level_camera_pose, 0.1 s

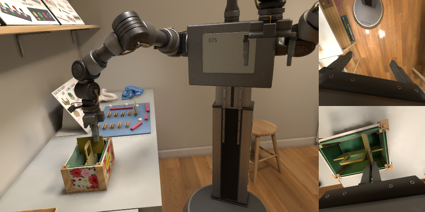R -295 431 843, 0 100 0, -4 0 100, 4. L 322 137 707, 0 100 0, 91 0 -41, 110. Base. Camera 576, -3 34 94, 100 8 0
R426608461500600500496500600004 L581534427500600500591500459110 B500500500

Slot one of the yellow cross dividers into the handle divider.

R427612461500600500497500600000
